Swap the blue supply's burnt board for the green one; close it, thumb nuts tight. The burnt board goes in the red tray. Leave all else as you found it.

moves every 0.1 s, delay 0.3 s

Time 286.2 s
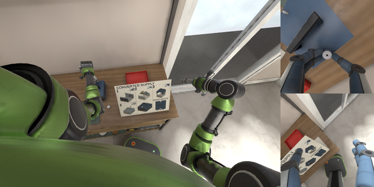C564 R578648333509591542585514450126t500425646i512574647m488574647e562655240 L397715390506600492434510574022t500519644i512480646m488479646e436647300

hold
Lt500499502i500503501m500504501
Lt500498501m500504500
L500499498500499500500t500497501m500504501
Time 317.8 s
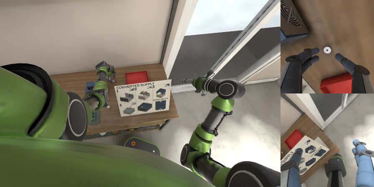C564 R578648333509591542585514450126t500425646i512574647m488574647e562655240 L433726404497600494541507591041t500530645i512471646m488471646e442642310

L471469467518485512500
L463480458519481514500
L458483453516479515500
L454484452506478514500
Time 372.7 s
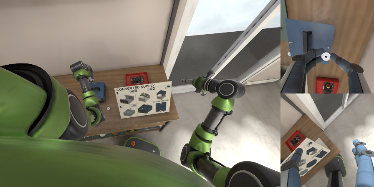C564 R578648333509591542585514450126t500425646i512574647m488574647e562655240 L398703385501600497486503599014t500515644i512484646m488483646e437650291

L501499499
hold
hold
hold
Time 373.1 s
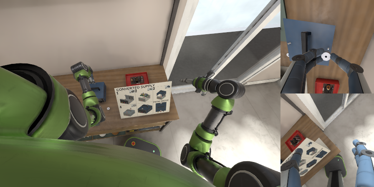C564 R578648333509591542585514450126t500425646i512574647m488574647e562655240 L398705385500600497486503599014t500515644i512484646m488483646e437651291

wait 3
L500506501500499500500
L499513503
L499519503
L500520502
L500517500
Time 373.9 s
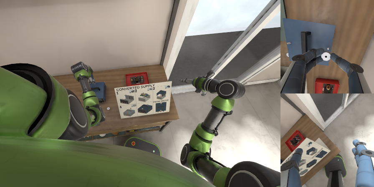C564 R578648333509591542585514450126t500425646i512574647m488574647e562655240 L398706385500600497486503599014t500515644i512484646m488483646e437650292

L500512499
L500509499
L501507499
L501506498
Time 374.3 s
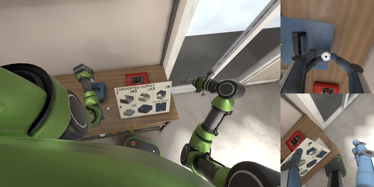C564 R578648333509591541585514450126t500425646i512574647m488574647e562655240 L398713386500600496485504599014t500515644i512484646m488483646e436650292

L501506498
hold
hold
hold
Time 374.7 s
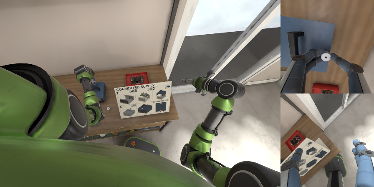C564 R578648333509590542585515450126t500425646i512574647m488574647e561655241 L397714387500600497485503599014t500515644i512485645m488484646e436650293

hold
Lt500490496i500503499m500510497
hold
L499497497
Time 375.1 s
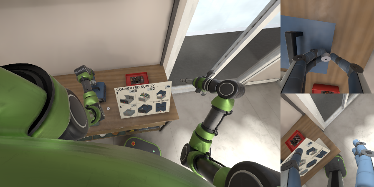C564 R578648333509591541585514450126t500425646i512574647m488574647e562655240 L398715386500600496485504599013t500515644i512487645m488483646e436650293

hold
hold
hold
L500498498501500497500
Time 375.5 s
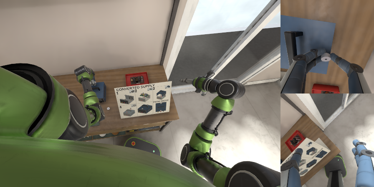C564 R578648333509591542585514450126t500425646i512574647m488574647e562655240 L398715386500600497485503599012t500515644i512487645m488483646e436650292

L499498498503500494500
L498498498504500491500
L498499498505500490500
L498499497506500488500
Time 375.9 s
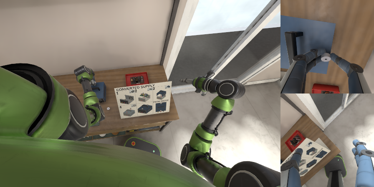C564 R578648333509591541585514450126t500425646i512574647m488574647e562655240 L398715386502600497485503599012t500515644i512487645m488483646e436650292

L498499497506500488500
L498499497505500489500
L499499498504500491500
L499500498503500494500
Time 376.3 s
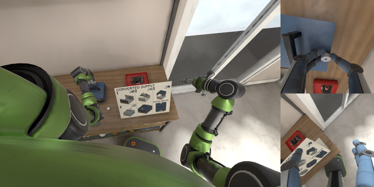C564 R578648333509591542585514450126t500425646i512574647m488574647e562655240 L397715386514599503485499599012t500514644i512487645m488483646e433650292

hold
L500500498501500498500
hold
Li500503500m500512496
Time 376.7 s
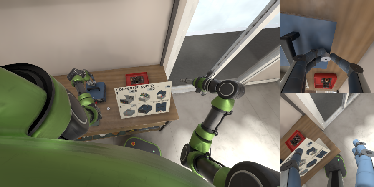C564 R578648333509591542585514450126t500425646i512574647m488574647e562655240 L397715386523597507485496599012t500514644i512487645m488483646e432649292

hold
hold
L500499499
hold
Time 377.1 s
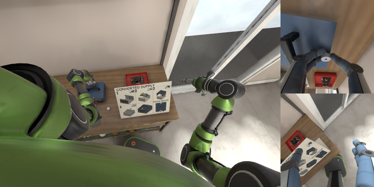C564 R578648333509591542585514450126t500425646i512574647m488574647e562655240 L397715386524597507485496599012t500515644i512487645m488483646e431649292

hold
hold
Lt500494498i500501500m500507498
L500500498t500499500m500501500
